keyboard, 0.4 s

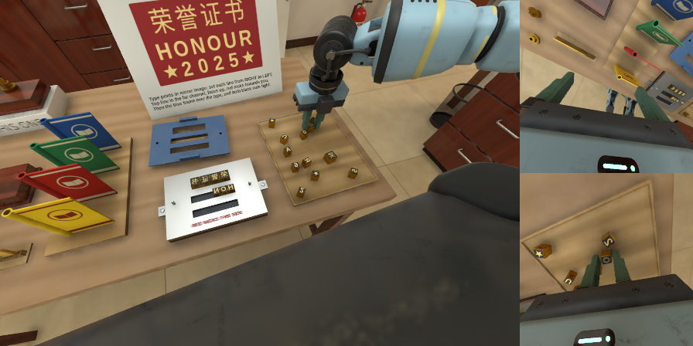R 141 398 404, 0 100 1, 98 0 18, 23. L -437 195 105, 0 100 0, 85 0 53, 110. Base. Head -20 58. Camera 428, 0 85 53, 100 0 0

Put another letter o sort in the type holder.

R> x11
